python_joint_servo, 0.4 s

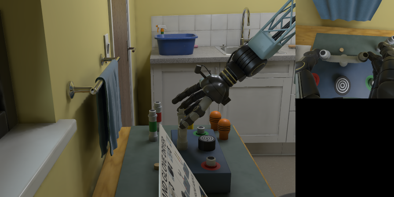R joints -57 46 -53 127 -10 -19 145, 753 49 208, 72 -23 -66, -31 -95 0, 123, tips 0 -76 176, 30 95 176, 0 70 178, -30 95 176. Torso joints 523. Camera 1135 986 577, -25 -92 -29, -96 27 -3
arm.servo_j([-0.988, 0.812, -0.929, 2.216, -0.170, -0.339, 2.537])
arm.gripper.move(0.123)
arm.move_thumb(0.000, -0.076, 0.176)
arm.move_index(0.030, 0.095, 0.176)
arm.move_middle(0.000, 0.070, 0.178)
arm.move_ring(-0.030, 0.095, 0.176)
torso.move(0.523)

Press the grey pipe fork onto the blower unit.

arm.servo_j([-0.988, 0.818, -0.926, 2.217, -0.163, -0.346, 2.538])
arm.gripper.move(0.127)
arm.move_thumb(0.000, -0.078, 0.176)
arm.move_middle(0.000, 0.073, 0.179)
